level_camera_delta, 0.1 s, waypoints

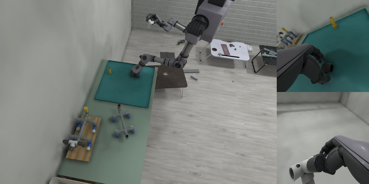R 131 1065 1628, -95 -4 -30, -20 -69 70, 26, tips 13 27 123, 23 70 127, 5 66 127, -12 43 55, -28 40 51. L 11 1396 1187, 0 100 0, 87 0 49, 47, tips 15 -15 125, 23 -77 125, 5 -76 125, -11 -40 66, -27 -38 59. Base. Camera 1428, 2 82 57, 100 -3 0

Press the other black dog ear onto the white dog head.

R500500500501500499484t504520494i500488497m500491497r500500500l500499500 L500505500500500500495t500497500i500504500m500504500r500500500l500500500
